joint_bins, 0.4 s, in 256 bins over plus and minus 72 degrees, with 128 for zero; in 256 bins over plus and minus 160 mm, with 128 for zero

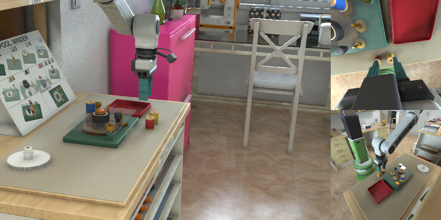R joints -27 91 124 115 -75 -59 -91, 640 -133 116, 0 0 -100, 0 -100 0, 41. Torso joints 513. Base. Camera 281 1294 554, 19 -93 -32, -98 -21 3

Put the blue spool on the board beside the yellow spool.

118 132 125 108 110 130 164 110 125 128 128 128
